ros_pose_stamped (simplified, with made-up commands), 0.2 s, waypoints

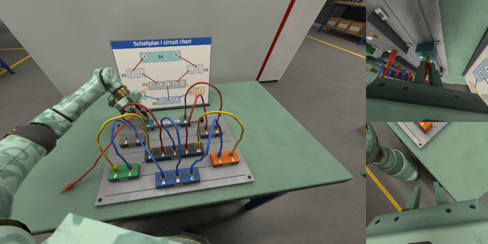R 332 -391 181, 8 42 -90, 99 -16 1, 34. L 514 268 77, -11 -64 -76, 99 -17 0, 13. Base. Head 12 47. Camera 142 16 496, 66 14 -74, 21 -98 0
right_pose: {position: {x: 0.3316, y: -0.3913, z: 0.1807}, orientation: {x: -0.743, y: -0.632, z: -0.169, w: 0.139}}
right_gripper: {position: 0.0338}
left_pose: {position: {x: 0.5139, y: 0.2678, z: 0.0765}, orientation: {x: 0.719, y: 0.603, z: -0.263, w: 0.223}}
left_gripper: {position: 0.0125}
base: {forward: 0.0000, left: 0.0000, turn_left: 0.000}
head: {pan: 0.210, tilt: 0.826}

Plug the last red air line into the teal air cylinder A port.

right_pose: {position: {x: 0.3320, y: -0.3910, z: 0.1806}, orientation: {x: -0.743, y: -0.632, z: -0.169, w: 0.139}}
left_pose: {position: {x: 0.5140, y: 0.2687, z: 0.0702}, orientation: {x: 0.719, y: 0.605, z: -0.262, w: 0.221}}
left_gripper: {position: 0.0000}
base: {forward: 0.0001, left: 0.0000, turn_left: 0.000}
head: {pan: 0.208, tilt: 0.826}
